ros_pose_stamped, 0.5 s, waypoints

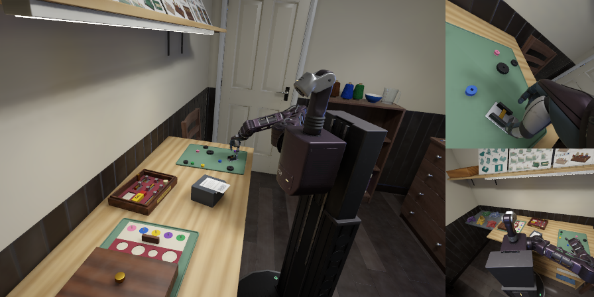R 152 -547 62, 0 0 -100, 33 -94 0, 27, tips 13 12 104, 13 66 105, 5 37 62, -8 34 55, -18 33 50. Base. Camera 566 743 669, -24 -88 -41, -97 22 8
pose: {position: {x: 0.1520, y: -0.5467, z: 0.0620}, orientation: {x: -0.986, y: -0.169, z: -0.002, w: 0.001}}
gripper: {position: 0.0268}
thumb: {thumb_x: 0.0129, thumb_y: 0.0121, thumb_z: 0.1041}
index: {index_x: 0.0126, index_y: 0.0664, index_z: 0.1054}
middle: {middle_x: 0.0052, middle_y: 0.0366, middle_z: 0.0624}
ring: {ring_x: -0.0081, ring_y: 0.0337, ring_z: 0.0553}
little: {little_x: -0.0179, little_y: 0.0328, little_z: 0.0499}
base: {forward: 0.0000, left: 0.0000, turn_left: 0.000}

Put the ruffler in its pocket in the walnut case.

pose: {position: {x: 0.1550, y: -0.5458, z: 0.0415}, orientation: {x: -0.986, y: -0.168, z: -0.002, w: 0.000}}
gripper: {position: 0.0263}
thumb: {thumb_x: 0.0125, thumb_y: 0.0121, thumb_z: 0.1040}
index: {index_x: 0.0127, index_y: 0.0661, index_z: 0.1053}
middle: {middle_x: 0.0052, middle_y: 0.0366, middle_z: 0.0617}
ring: {ring_x: -0.0081, ring_y: 0.0331, ring_z: 0.0548}
little: {little_x: -0.0178, little_y: 0.0324, little_z: 0.0496}
base: {forward: 0.0000, left: 0.0002, turn_left: 0.000}
